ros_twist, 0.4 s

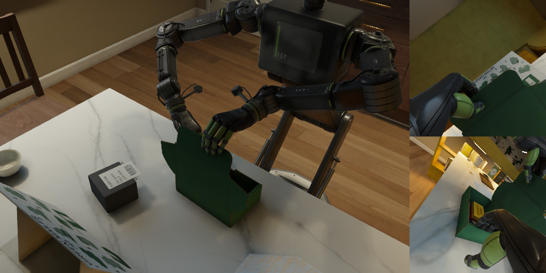R 443 -150 828, 9 22 -97, 32 92 23, 68, tips 15 5 124, 21 89 126, 4 88 125, -12 89 122, -28 91 109. L 570 6 1009, 66 -14 -74, -72 17 -68, 0, tips 15 -40 125, 22 -55 125, 4 -53 125, -12 -51 122, -28 -54 109. Base. Camera 1212 498 1713, -61 -48 -64, -62 78 1

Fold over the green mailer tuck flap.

right_twist: {linear: {x: 0.000, y: 0.000, z: 0.000}, angular: {x: 0.00, y: 0.00, z: 0.00}}
right_gripper: {position: 0.069}
right_thumb: {thumb_x: 0.000, thumb_y: 0.000, thumb_z: 0.000}
right_index: {index_x: 0.000, index_y: 0.000, index_z: 0.000}
right_middle: {middle_x: 0.000, middle_y: 0.000, middle_z: -0.002}
right_ring: {ring_x: 0.000, ring_y: 0.000, ring_z: 0.000}
right_little: {little_x: 0.000, little_y: 0.000, little_z: 0.000}
left_twist: {linear: {x: -0.024, y: -0.001, z: -0.011}, angular: {x: -0.18, y: -0.70, z: -0.01}}
left_gripper: {position: 0.000}
left_thumb: {thumb_x: 0.000, thumb_y: 0.000, thumb_z: 0.000}
left_index: {index_x: 0.000, index_y: 0.000, index_z: 0.000}
left_middle: {middle_x: 0.000, middle_y: 0.000, middle_z: 0.000}
left_ring: {ring_x: 0.000, ring_y: 0.000, ring_z: 0.000}
left_little: {little_x: 0.000, little_y: 0.000, little_z: 0.000}
cmd_vel: {linear: {x: 0.000, y: 0.000}, angular: {z: 0.000}}
